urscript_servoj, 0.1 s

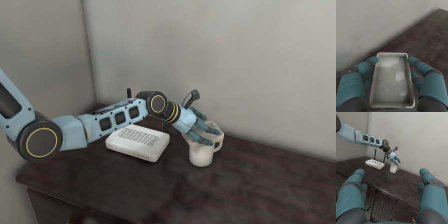R joints -31 26 -8 114 114 -46 -28, 350 -79 225, 46 88 -7, 86 -43 26, 112, tips 19 -66 131, 19 66 131, -19 66 131, -19 -66 131. L joints 15 -6 21 75 12 -39 61, 628 312 122, 79 1 -62, 2 -100 0, 61, tips 19 40 131, 19 -37 131, -19 -46 131, -19 47 131. Torso joints 618. Camera 226 -378 727, 31 76 -57, 93 -37 0
servoj([-0.5459, 0.4452, -0.1364, 1.9821, 1.9858, -0.7951, -0.4966]) # right
rq_move(0) # right
set_thumb([0.019, -0.066, 0.131]) # right
set_index([0.019, 0.066, 0.131]) # right
set_middle([-0.019, 0.066, 0.131]) # right
set_ring([-0.019, -0.066, 0.131]) # right
servoj([0.2590, -0.1072, 0.3723, 1.3151, 0.2093, -0.6785, 1.0565]) # left
rq_move(116) # left
set_thumb([0.019, 0.040, 0.131]) # left
set_index([0.019, -0.037, 0.131]) # left
set_middle([-0.019, -0.046, 0.131]) # left
set_ring([-0.019, 0.047, 0.131]) # left
set_torso([0.618])

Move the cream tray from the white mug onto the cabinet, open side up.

rq_move(94) # left
set_thumb([0.019, 0.043, 0.131]) # left
set_index([0.019, -0.043, 0.131]) # left
set_middle([-0.019, -0.042, 0.131]) # left
set_ring([-0.019, 0.043, 0.131]) # left
